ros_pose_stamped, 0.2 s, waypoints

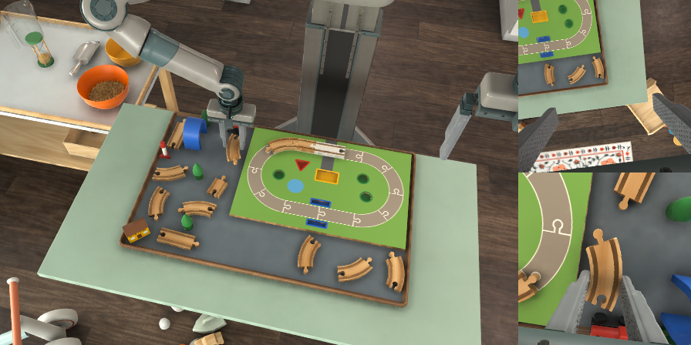R 355 -257 56, 0 0 -100, 3 -100 0, 40. L 647 280 551, 0 0 -100, 0 100 0, 128. Base. Camera 1173 9 1203, -53 -12 -84, -22 98 -1
right_pose: {position: {x: 0.3554, y: -0.2572, z: 0.0556}, orientation: {x: 1.000, y: 0.015, z: -0.001, w: 0.002}}
right_gripper: {position: 0.0401}
left_pose: {position: {x: 0.6470, y: 0.2798, z: 0.5507}, orientation: {x: 0.001, y: -1.000, z: 0.000, w: 0.001}}
left_gripper: {position: 0.1280}
base: {forward: 0.0000, left: 0.0000, turn_left: 0.000}

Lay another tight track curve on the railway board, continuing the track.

right_pose: {position: {x: 0.3550, y: -0.1921, z: 0.0598}, orientation: {x: 0.985, y: -0.172, z: 0.002, w: 0.001}}
right_gripper: {position: 0.0303}
left_pose: {position: {x: 0.6475, y: 0.2804, z: 0.5503}, orientation: {x: 0.001, y: -1.000, z: 0.000, w: 0.002}}
